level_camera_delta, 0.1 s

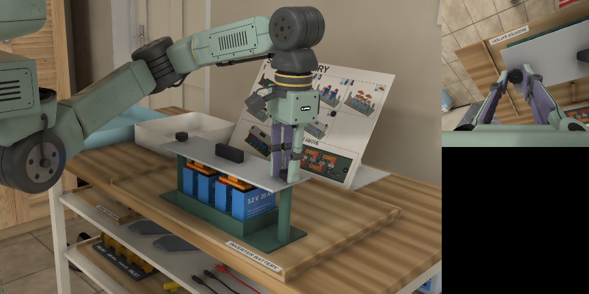R 125 316 847, 0 100 0, -40 0 92, 26. Base. Camera 471, 1 31 95, 100 -2 0

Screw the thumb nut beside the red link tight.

R499500500500553500494 B500500500
